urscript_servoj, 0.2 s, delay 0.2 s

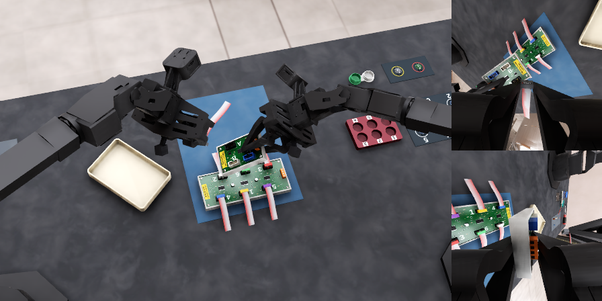R joints 51 16 97 54 41 13, 312 8 157, -6 77 -64, -4 64 77, 16. L joints 47 2 99 23 56 3, 319 100 194, 4 -52 -85, 57 72 -41, 16. Camera -100 137 959, 45 -9 -89, -12 -99 4
servoj([0.8862, 0.2720, 1.6856, 0.9416, 0.7102, 0.2223]) # right
rq_move(194) # right
servoj([0.8123, 0.0344, 1.7303, 0.4065, 0.9715, 0.0600]) # left
rq_move(193) # left

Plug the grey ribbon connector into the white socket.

rq_move(210) # right
servoj([0.7817, -0.0690, 1.8434, 0.4270, 0.9680, -0.8069]) # left
rq_move(209) # left
